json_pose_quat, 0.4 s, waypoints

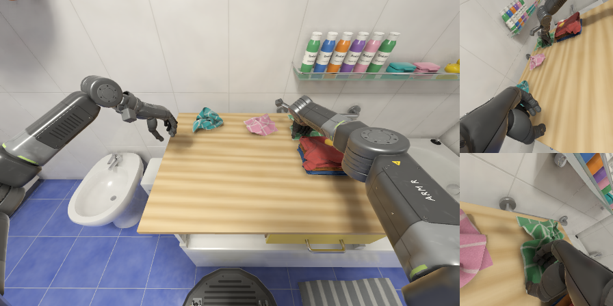R 715 -319 835, 0 0 -100, 72 -69 0, 40, tips 14 19 124, 21 75 125, 5 74 125, -13 75 121, -28 77 110. L 544 226 973, 0 0 -100, -65 76 0, 24, tips 15 -28 125, 21 -66 125, 4 -66 125, -12 -67 121, -28 -69 109. Base. Head 0 45. Camera 97 1 1373, 67 0 -74, 0 -100 0
{"right": {"position": [0.715, -0.319, 0.835], "rotation": [0.002, 0.919, 0.394, 0.000], "gripper": 0.040, "thumb": [0.014, 0.019, 0.124], "index": [0.021, 0.075, 0.125], "middle": [0.005, 0.074, 0.125], "ring": [-0.013, 0.075, 0.121], "little": [-0.028, 0.077, 0.110]}, "left": {"position": [0.544, 0.226, 0.973], "rotation": [0.000, 0.347, -0.938, 0.001], "gripper": 0.024, "thumb": [0.015, -0.028, 0.125], "index": [0.021, -0.066, 0.125], "middle": [0.004, -0.066, 0.125], "ring": [-0.012, -0.067, 0.121], "little": [-0.028, -0.069, 0.109]}, "base": [0.000, 0.000, 0.000], "head": [0.002, 0.784]}

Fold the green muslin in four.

{"right": {"position": [0.714, -0.318, 0.830], "rotation": [0.002, 0.919, 0.395, -0.001], "gripper": 0.027, "thumb": [0.015, 0.025, 0.124], "index": [0.021, 0.066, 0.126], "middle": [0.004, 0.066, 0.125], "ring": [-0.013, 0.066, 0.121], "little": [-0.028, 0.070, 0.110]}, "left": {"thumb": [0.015, -0.027, 0.124], "index": [0.021, -0.066, 0.126], "middle": [0.004, -0.067, 0.125]}}
